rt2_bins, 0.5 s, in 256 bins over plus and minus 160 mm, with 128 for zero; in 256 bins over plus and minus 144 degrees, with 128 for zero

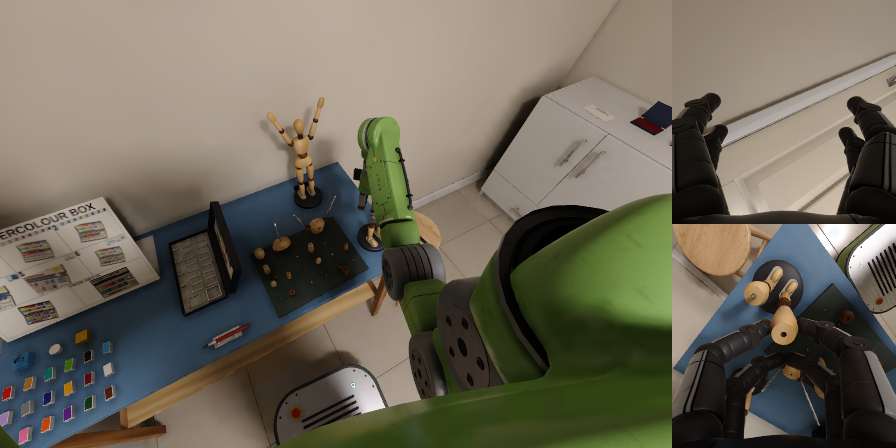R 526 -317 943, 0 -2 -100, -78 62 -1, 21, tips 18 -18 146, 18 19 146, -18 7 143, -18 -6 142. L 338 524 1739, 28 85 -45, -38 -34 -86, 125, tips 18 70 147, 18 -70 146, -18 -70 147, -18 70 147. Base. Head -23 56. Camera 99 -27 1589, 52 -22 -83, -39 -92 0

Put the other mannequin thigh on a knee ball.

0 128 128 98 128 128 128 242 128 128 128 128 128 128 128 128 128 128 128 128 128 128 128 128 128 128 4 128 128 128 128 128 128 128 128 128 128 128 128 128 128 128 128 128
